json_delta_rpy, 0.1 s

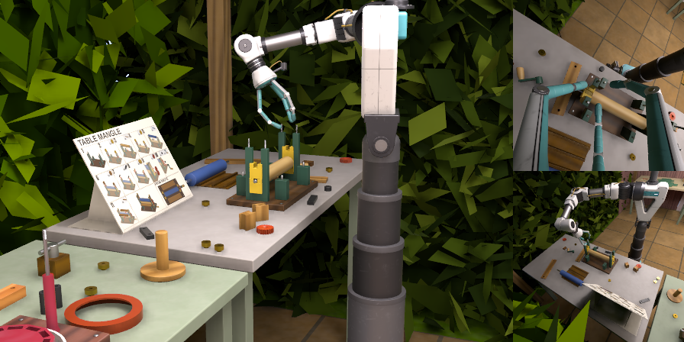R 318 -472 229, -50 12 -86, 22 97 0, 52, tips 0 -32 199, 28 16 200, -28 16 199. Base. Camera 6 1903 634, 17 -96 -24, -98 -17 -1

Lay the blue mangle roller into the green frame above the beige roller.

{"arm": {"position": {"x": 8.5, "y": -0.8, "z": 0.8}, "rotation": {"roll": 1.3, "pitch": -1.4, "yaw": 2.7}, "grip": 0.43, "thumb": {"thumb_x": 0.0, "thumb_y": -5.6, "thumb_z": 0.0}, "index": {"index_x": 5.4, "index_y": 3.2, "index_z": 0.0}, "middle": {"middle_x": -5.4, "middle_y": 2.3, "middle_z": 0.0}}}
